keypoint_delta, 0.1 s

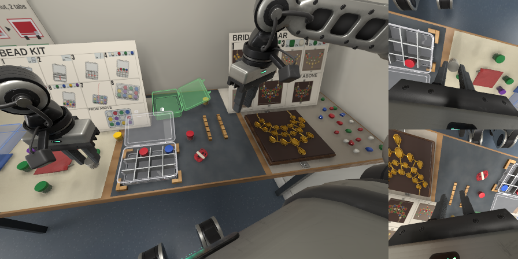R 135 257 318, 0 100 0, -82 0 -57, 31. L -281 339 195, -3 100 -1, -99 -3 -14, 27. Base. Head -23 49. Camera 429, 0 75 66, 100 0 0

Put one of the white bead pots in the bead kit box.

R500500500500500500500500500 L540499526500499501490501499 B500500500
